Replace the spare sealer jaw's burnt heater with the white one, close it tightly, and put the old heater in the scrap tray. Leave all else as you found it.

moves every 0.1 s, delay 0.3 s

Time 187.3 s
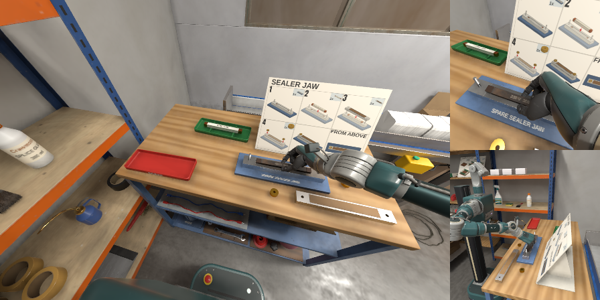C548 R556616333451587512523500597008t515528625i516559624m506544572r490540563l479539557e625553241

Rt501508498i500494499m500500497r500500497l500500498
Rt501505499i501495499m500500497l500500498
R499497499i501494498m500500497r500501498l500501498
R499491499i501493498m500500497l500501498
R498483499t501506499i501492498m500501498
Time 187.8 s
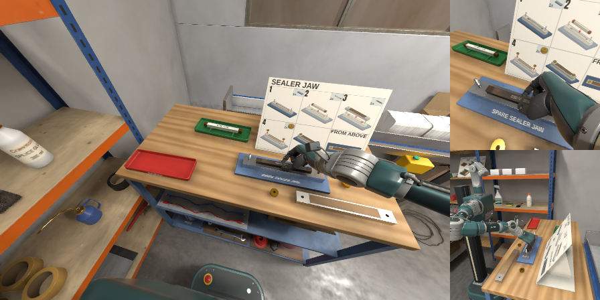C548 R556615333451587512523500597005t515532624i515561625m507544567r490540559l479540554e624553240

R498473499t501508498i501492498r500501499l500501499
R495466499t501507498i501493498
R489463500t501509497i502491497m500500499r499501499
R477469501t501510497i502489496r499501499
R460482502t501512497i502488496e492488529
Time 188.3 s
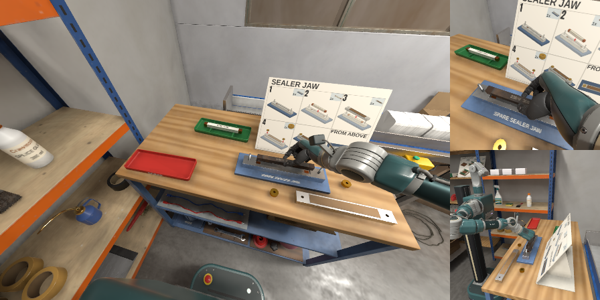C548 R556607333451587512523500597006t515531624i516560625m507545564r490541558l478541552e625551239

R448494503500499500500t501514496i502486495r500501499e488489541
R443499504t501515495i502485494r500501499l500500499e484491547
R443501504500499500500t502516495i503484494e478494550
R443501503i503484494
R443501503500499500500
